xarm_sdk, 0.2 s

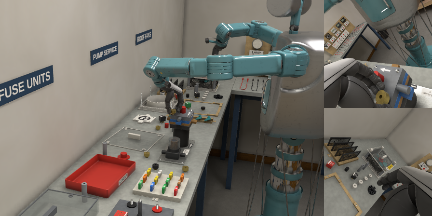R 427 -361 270, 0 0 -100, 26 -97 0, 96, tips 15 -12 123, 24 105 124, 6 106 125. L 515 243 180, 0 -1 -100, 52 85 -1, 30, tips 15 -25 124, 24 -69 125, 6 -69 125. Base. Camera 166 1733 699, 25 -92 -32, -96 -27 4
right.set_servo_cartesian([427.3, -360.8, 269.8, -180.0, 0.2, 15.2])
right.set_gripper_position(850)
right.move_thumb(15.1, -12.0, 123.1)
right.move_index(24.0, 105.4, 124.3)
right.move_middle(6.2, 106.3, 125.3)
left.set_servo_cartesian([515.0, 243.1, 180.1, -179.6, 0.2, 148.4])
left.set_gripper_position(262)
left.move_thumb(15.2, -24.5, 124.5)
left.move_index(23.6, -68.9, 125.2)
left.move_middle(6.5, -69.3, 124.9)
base.move(0.0, 0.0, 0.0)

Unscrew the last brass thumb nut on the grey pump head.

right.set_servo_cartesian([427.2, -360.8, 269.9, -179.9, 0.2, 15.2])
right.move_index(24.1, 105.5, 124.3)
right.move_middle(6.1, 106.3, 125.3)
left.set_servo_cartesian([514.9, 243.6, 179.4, -180.1, 0.2, 120.7])
left.set_gripper_position(247)
left.move_thumb(15.3, -26.9, 124.5)
left.move_index(23.6, -67.5, 125.2)
left.move_middle(6.3, -67.7, 125.3)
base.move(0.0, -0.1, 0.0)
